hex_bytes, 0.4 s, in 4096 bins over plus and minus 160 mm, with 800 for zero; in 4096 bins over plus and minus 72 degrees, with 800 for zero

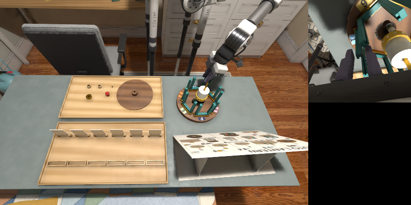R 273 584 494, -20 98 -1, 5 -1 -100, 22. Base. Camera 1509, 2 86 51, 100 -2 0

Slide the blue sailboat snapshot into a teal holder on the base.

6F486E5BF7FE7FC938CBD800800800
